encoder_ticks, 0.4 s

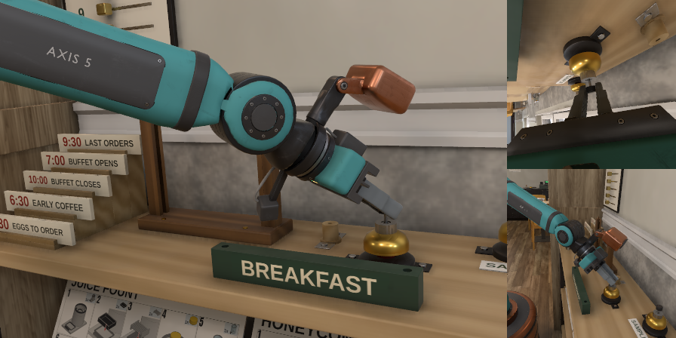R joints 25 -3 114 4 16 -3, 721 -297 939, 73 -31 -61, 41 91 2, 16. Camera 151 -645 1129, 68 70 -20, 71 -71 -7
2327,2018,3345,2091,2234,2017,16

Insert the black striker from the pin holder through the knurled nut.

2327,2020,3343,2097,2239,2014,42
